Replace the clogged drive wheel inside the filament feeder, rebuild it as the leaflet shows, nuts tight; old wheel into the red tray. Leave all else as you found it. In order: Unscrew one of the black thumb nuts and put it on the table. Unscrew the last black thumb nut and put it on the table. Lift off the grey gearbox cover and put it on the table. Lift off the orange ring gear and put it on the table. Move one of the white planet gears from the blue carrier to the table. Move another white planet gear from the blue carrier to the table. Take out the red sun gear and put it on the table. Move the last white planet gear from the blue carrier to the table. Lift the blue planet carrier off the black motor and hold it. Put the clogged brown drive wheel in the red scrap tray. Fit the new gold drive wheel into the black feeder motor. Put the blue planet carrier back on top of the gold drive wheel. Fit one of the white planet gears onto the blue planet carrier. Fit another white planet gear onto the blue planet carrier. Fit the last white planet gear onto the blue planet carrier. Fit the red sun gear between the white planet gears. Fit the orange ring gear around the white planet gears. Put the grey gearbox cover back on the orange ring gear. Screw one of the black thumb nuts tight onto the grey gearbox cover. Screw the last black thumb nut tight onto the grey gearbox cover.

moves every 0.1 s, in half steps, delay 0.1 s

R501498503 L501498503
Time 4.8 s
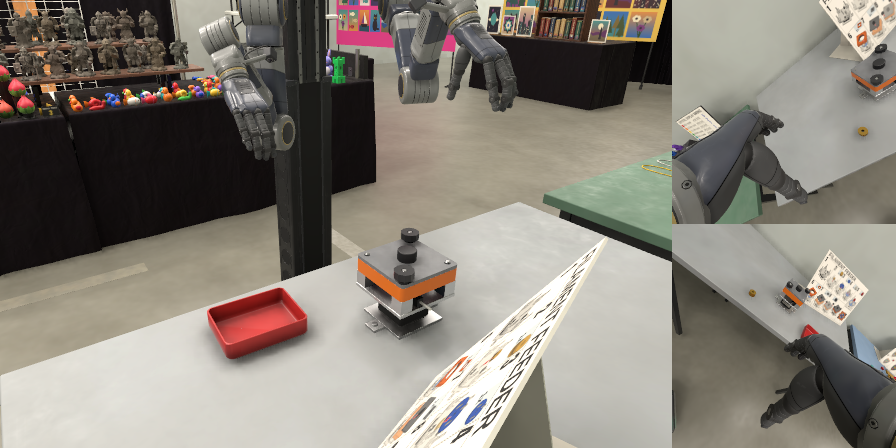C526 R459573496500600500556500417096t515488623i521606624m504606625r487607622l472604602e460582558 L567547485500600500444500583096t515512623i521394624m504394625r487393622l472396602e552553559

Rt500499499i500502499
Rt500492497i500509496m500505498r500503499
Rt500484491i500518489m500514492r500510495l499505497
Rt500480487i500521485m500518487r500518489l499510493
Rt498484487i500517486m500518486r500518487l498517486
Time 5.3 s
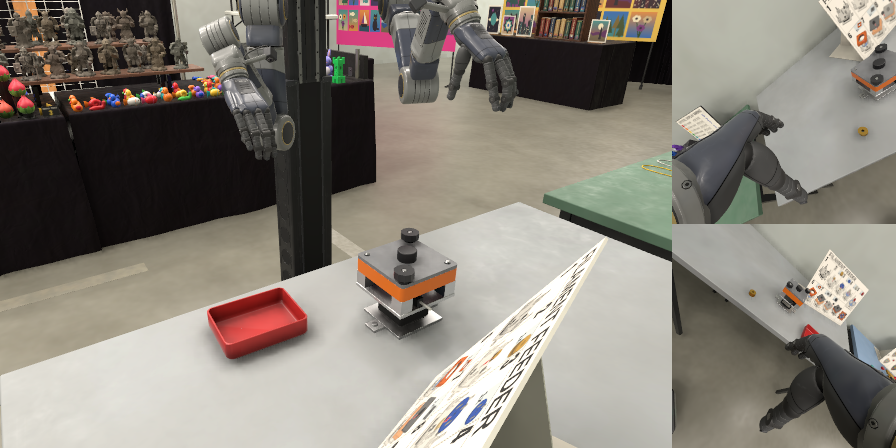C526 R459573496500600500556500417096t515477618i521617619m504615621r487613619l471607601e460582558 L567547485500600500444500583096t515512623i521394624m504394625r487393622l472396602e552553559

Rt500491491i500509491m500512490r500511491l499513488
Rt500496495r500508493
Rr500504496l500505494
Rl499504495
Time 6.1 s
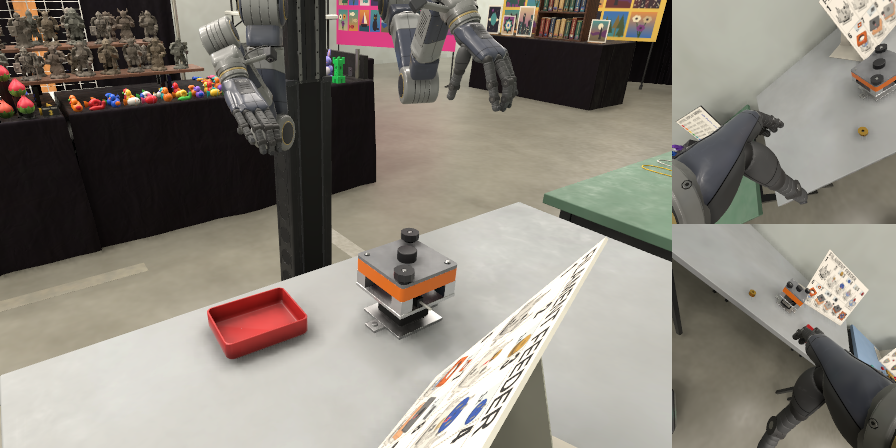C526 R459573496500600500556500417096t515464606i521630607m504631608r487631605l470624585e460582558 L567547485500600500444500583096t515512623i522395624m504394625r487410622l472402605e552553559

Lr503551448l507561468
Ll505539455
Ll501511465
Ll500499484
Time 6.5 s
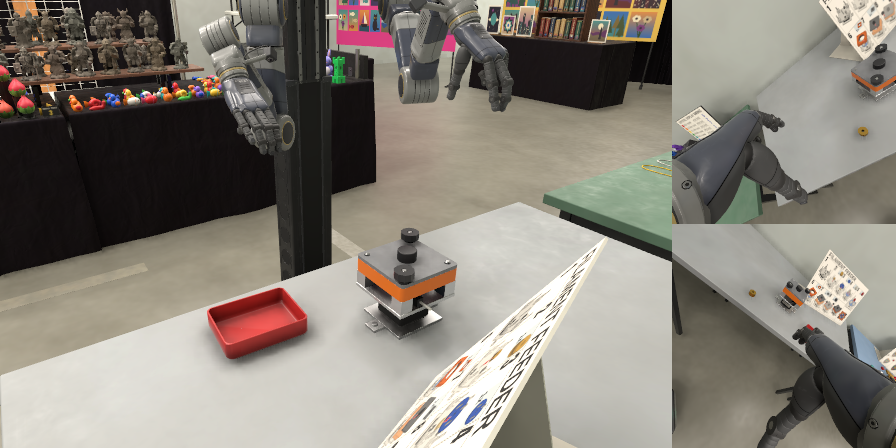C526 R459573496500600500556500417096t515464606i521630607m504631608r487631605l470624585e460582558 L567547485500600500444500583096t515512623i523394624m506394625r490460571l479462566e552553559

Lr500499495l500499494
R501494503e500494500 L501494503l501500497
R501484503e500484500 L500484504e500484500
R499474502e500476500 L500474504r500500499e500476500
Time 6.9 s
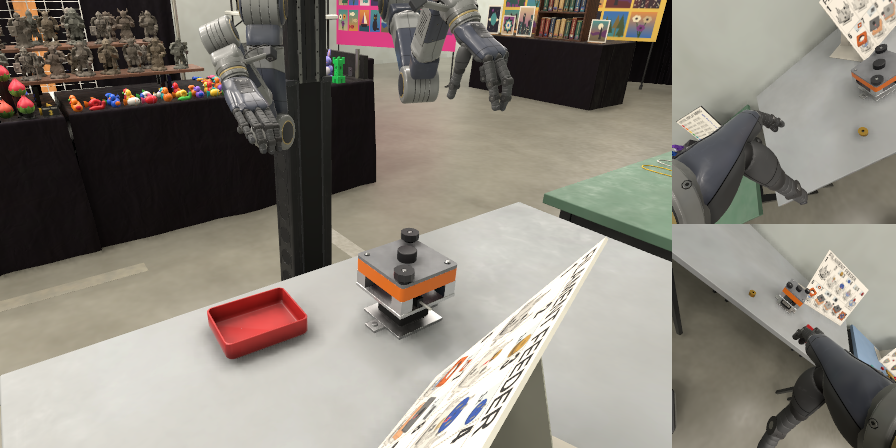C526 R459572496500600500556500417096t515464606i521630607m504631608r487631605l470624585e460581558 L567545485500600500444500583096t515512623i523394624m506394625r490460567l479461560e552551559

R498478503e499478502 L501478503e500478500
R500490504 L501490503
hold
hold
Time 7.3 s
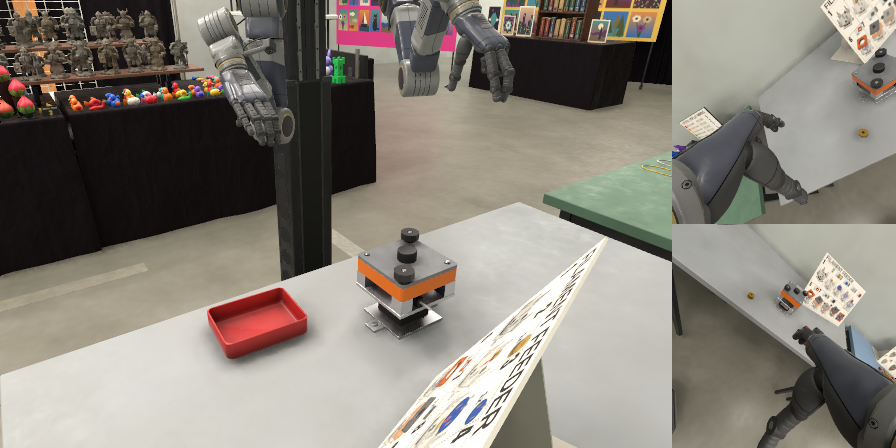C526 R459569497500600500556500417096t515464606i521630607m504631608r487631605l470624585e459578558 L567543485500600500444500583096t515512623i523394624m506394625r490460566l479461560e552548559

hold
hold
hold
L502496504498500499500
L510494503497500498500
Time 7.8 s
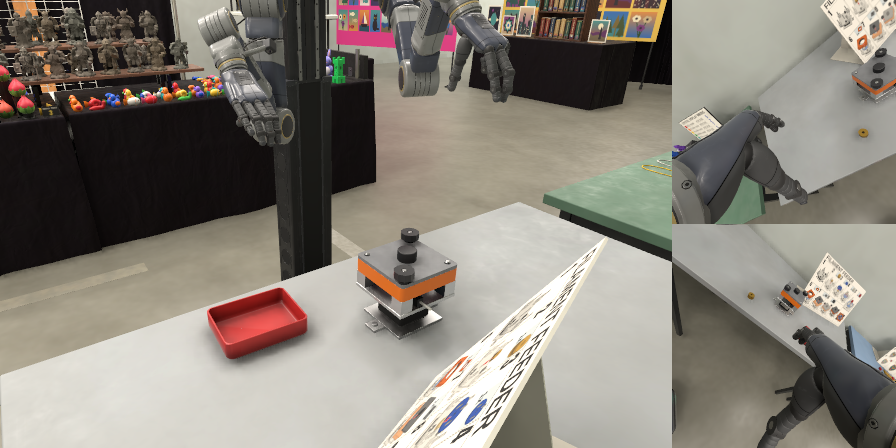C526 R459569496500600500556500417096t515464606i521630607m504631608r487631605l470624585e459578558 L567542485500600500444500583096t515512623i523394624m506394625r490460566l479461560e552548559

L519488504495500497500e520500502
L528484504493502496500e530498503
L534480505491502495500e535498506
L539476508490502494500e541498509
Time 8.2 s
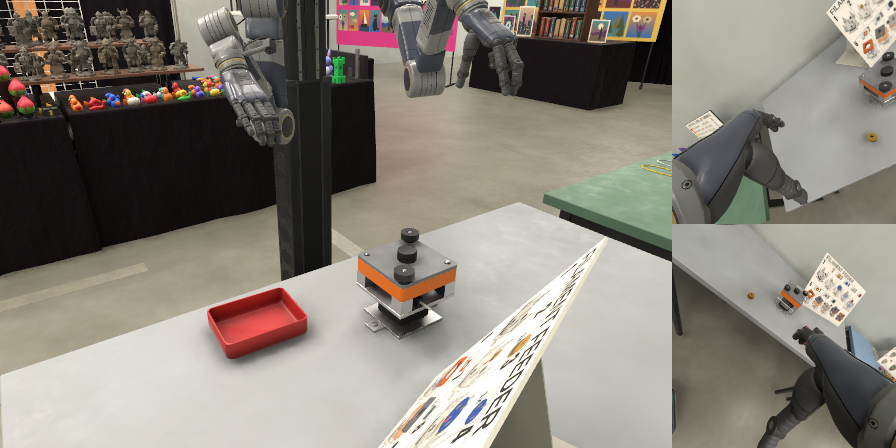C526 R459569496500600500556500417096t515464606i521630607m504631608r487631605l470624585e459578558 L573539485503600495444506583096t515512623i523394624m506394625r490460566l479461560e558548560

L544472511489502491500e549498512
L548470513488504489500e555498517
L550470517488504489500e561498523
L552472523489506487500e564498529
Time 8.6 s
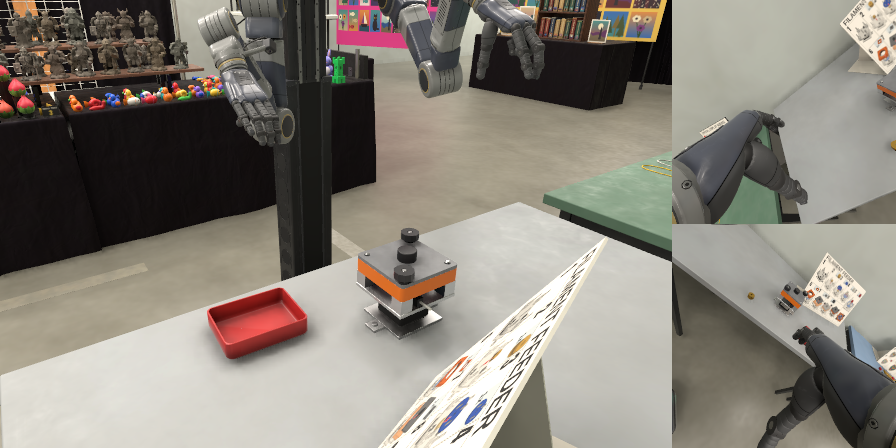C526 R459569496500600500556500417096t515464606i521630607m504631608r487631605l470624585e459578558 L584533487511598486447518583096t515512623i523394624m506394625r490460566l479461560e569548564

L551476527490508485500e567498536
L549480530492508486500e569498544
L546486536495508485500e568498550
L543492541497510485500e567498556
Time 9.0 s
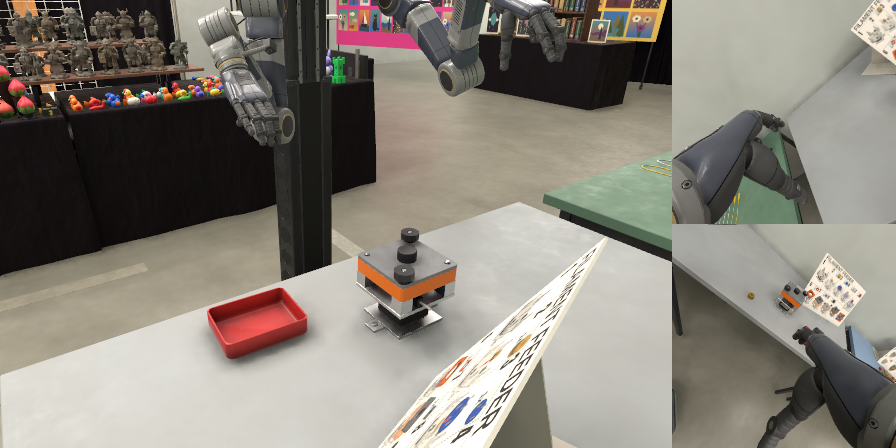C526 R459569497500600500556500417096t515464606i521630607m504631608r487631605l470624585e459578558 L595529493521595479455528585096t515512623i523394624m506394625r490460566l479461560e584548573

L536502546499512486500e565498567
L531510550502512488500e561496574
L525520553505514491500e554496579
L518530557507514492500e547496582
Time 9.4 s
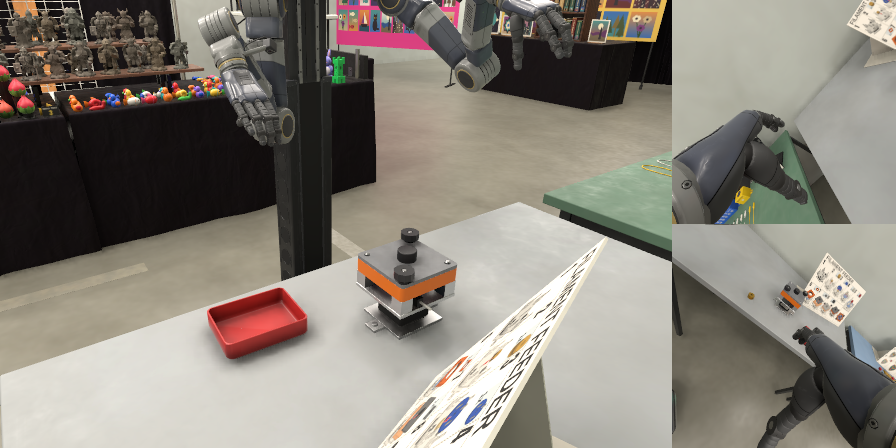C526 R459569497500600500556500417096t515464606i521630607m504631608r487631605l470624585e459578558 L603531503529593478467531589096t515512623i523394624m506394625r490460566l479461560e598547589

L512538560510514494500e541496586
L507544564513514498500e533494588
L499550566512512502500e525494590
L491552568513512505500e517494591
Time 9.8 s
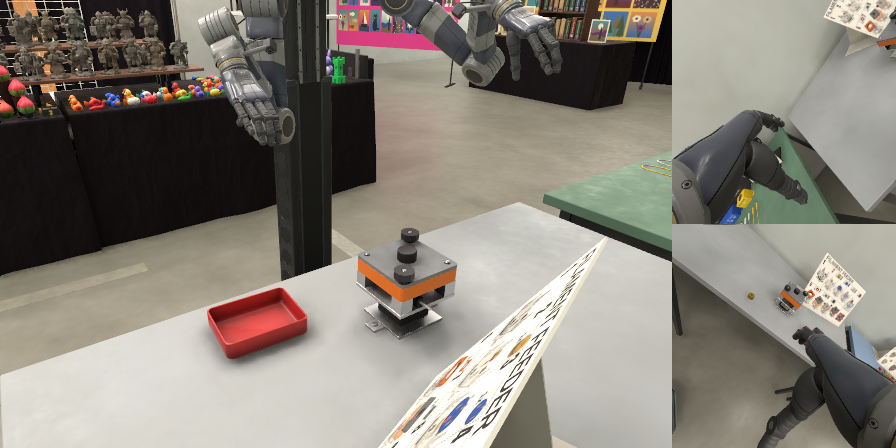C526 R459569497500600500556500417096t515464606i521630607m504631608r487631605l470624585e459578558 L605541517529594483477524594096t515512623i523394624m506394625r490460566l479461560e605546609

L485554570514512508500e511494587
L481554570515512511500e504494583
L475550568514510512500e497494579
L471546564511508513500e493494572
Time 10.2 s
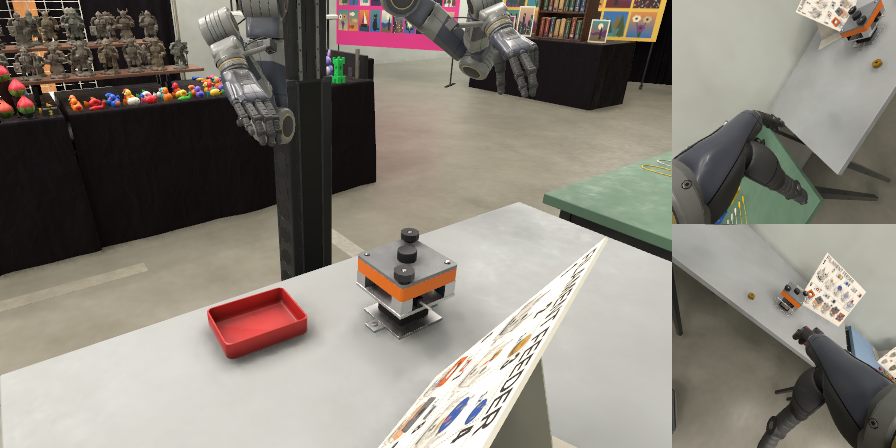C526 R459569497500600500556500417096t515464606i521630607m504631608r487631605l470624585e459578558 L600553533521597490484513598096t515512623i523394624m506394625r490460566l479461560e606545628

L468542560510508515500e490494566
L466536556510506515500e487494559
L467530550509506517500e485494551
L468526544507504516500e484496544
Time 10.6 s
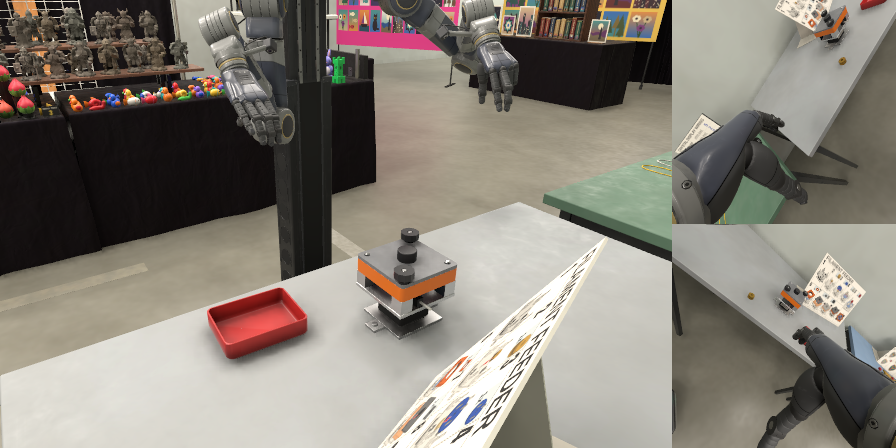C526 R459569497500600500556500417096t515464606i521630607m504631608r487631605l470624585e459578558 L593562545510599496488505599096t515512623i523394624m506394625r490460566l479461560e603544642

L472522537506502513500e486496536
L474516529504502509500e489496528
L481510521502502508500e491498520
L485506514503502506500e497498514
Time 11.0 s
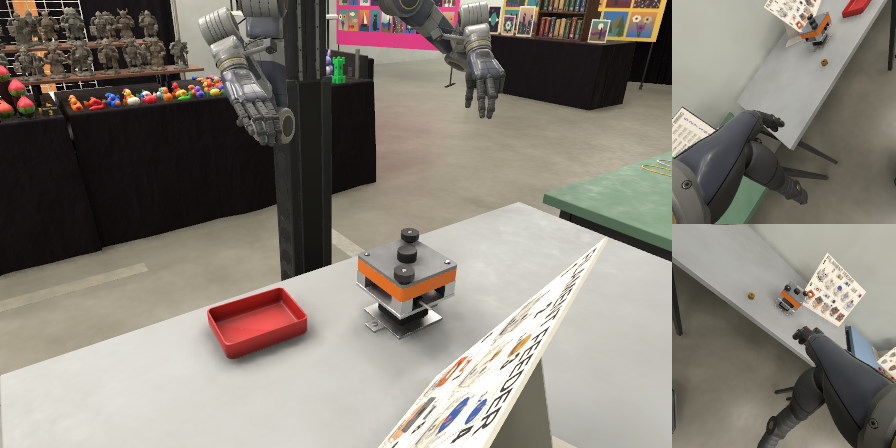C526 R459569497500600500556500417096t515464606i521630607m504631608r487631605l470624585e459578558 L587566552501600499489501599096t515512623i523394624m506394625r490460566l479461560e600544649

L491502508
hold
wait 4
L498498503
hold
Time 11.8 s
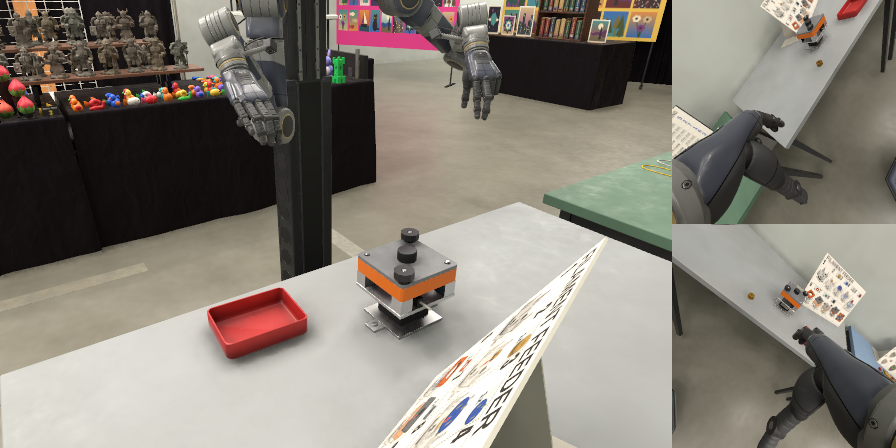C526 R459569497500600500556500417096t515464606i521630607m504631608r487631605l470624585e459578558 L586566553500600500490500599096t515512623i523394624m506394625r490460566l479461560e600543650

hold
hold
R500498500
R503496495498498499500
R510492487495496497500
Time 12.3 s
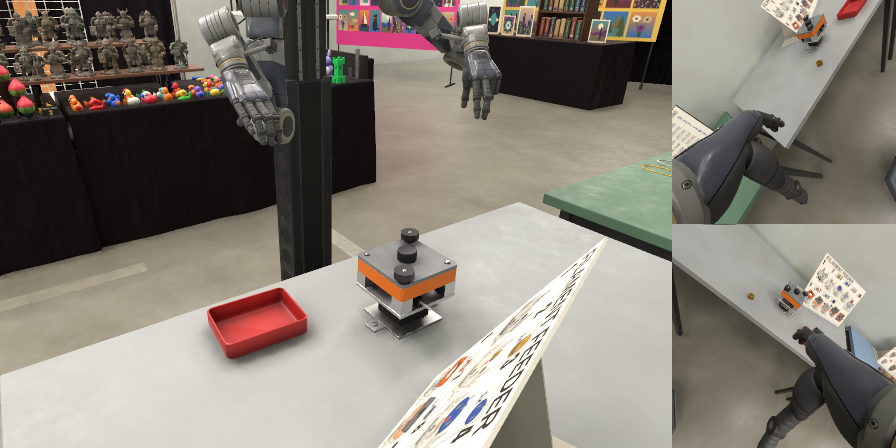C526 R460569496500600500557500418096t515464606i521630607m504631608r487631605l470624585e459578557 L586566553500600500490500599096t515512623i523394624m506394625r490460566l479461560e599543650

R518486480490494497500
R525478473487490495500
R531472465485488494500e491498472
R541466461483486493500e487498470
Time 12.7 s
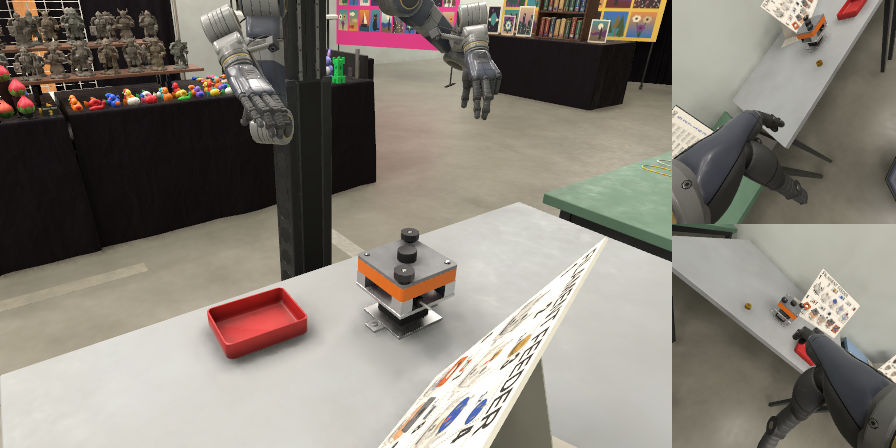C526 R466564489504600491562491422096t515464606i521630607m504631608r487631605l470624585e459578553 L586566553500600500490500599096t515512623i523394624m506394625r490460566l479461560e599543650

R546460460482484492500e488496465
R552456461480480491500e485494462
R556452463480478491500e480492459
R561450466479478493500e477490455
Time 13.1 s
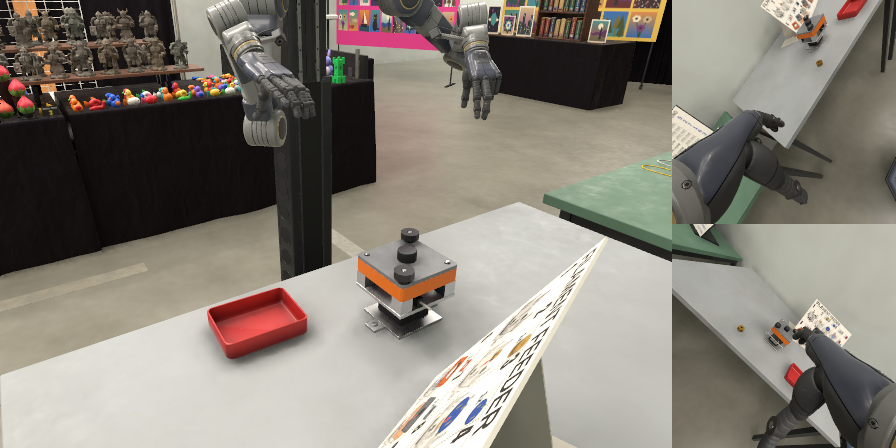C526 R478555480512597478572476435096t515464606i521630607m504631608r487631605l470624585e455576544 L586566553500600500490500599096t515512623i523394624m506394625r490460566l479461560e599543650

R565450470481476494500e474486453
R568452477482474495500e468484452
R568458486484474496500e462480453
R567466495488474498500e459478456
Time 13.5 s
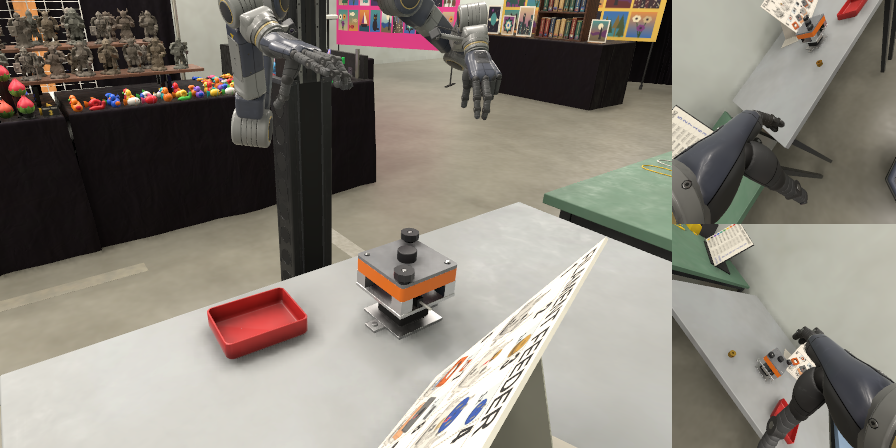C526 R493544474520593469582467453096t515464606i521630607m504631608r487631605l470624585e448572532 L586566553500600500490500599096t515512623i523394624m506394625r490460566l479461560e599543650

R566476501491474500500e456472456
R562488505495474501500e454468460
R554502510497476505500e450466462
R547514515502478508500e448464466
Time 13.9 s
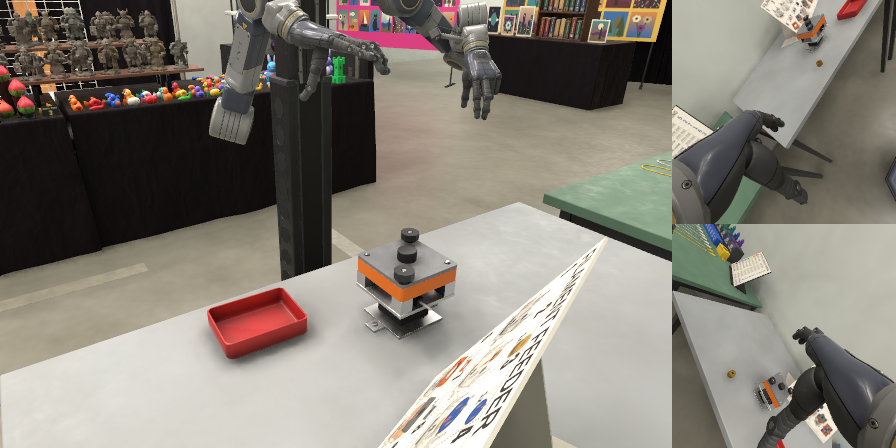C526 R507542474524592469590467472096t515464606i521630607m504631608r487631605l470624585e437565523 L586566553500600500490500599096t515512623i523394624m506394625r490460566l479461560e599543650

R536526518507482508500e448460470
R527536518510486510500e447462477
R515546518512488511500e449458480
R506552517514490512500e452458484
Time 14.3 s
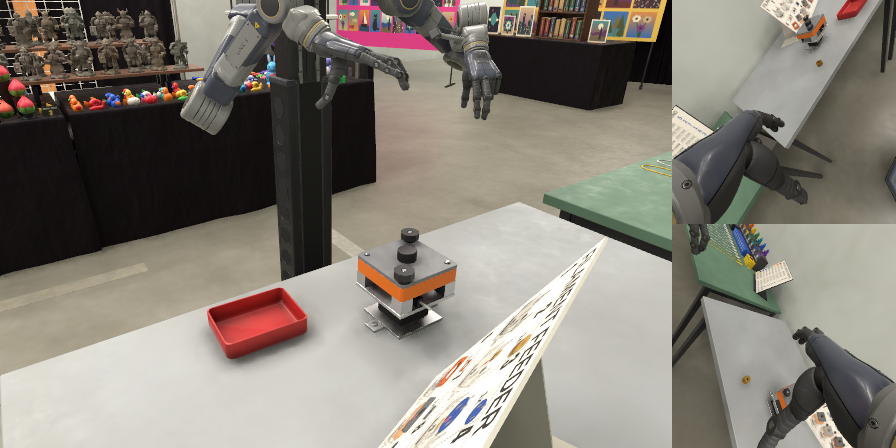C526 R514550478518596478596477481096t515464606i521630607m504631608r487631605l470624585e426556517 L586566553500600500490500599096t515512623i523394624m506394625r490460566l479461560e599543650

R498554515514494512500e456458489
R489554515515498513500e459460491
R483552513515500513500e463462493
R480550511514502512500e468466496
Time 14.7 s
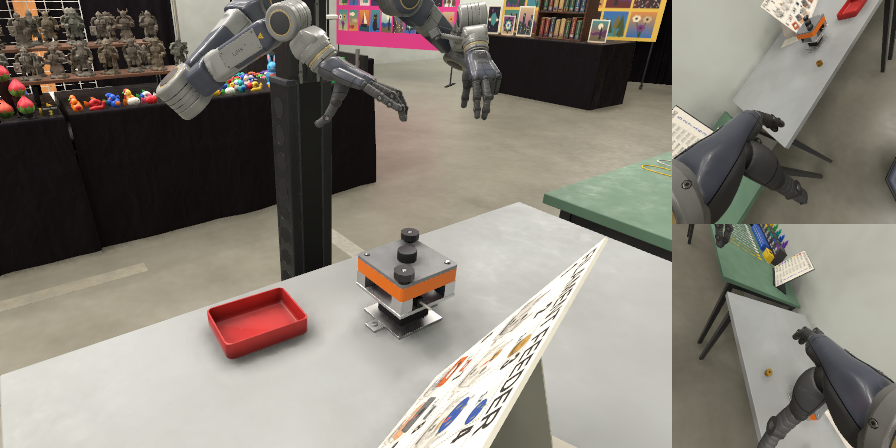C526 R512562482508599490598490481096t515464606i521630607m504631608r487631605l470624585e416547515 L586566553500600500490500599096t515512623i523394624m506394625r490460566l479461560e599543650

R479544509513502510500e471470498
R479536509511502509500e475474500
R482528508508502507500e482478499
R485522505506502506500e489484499
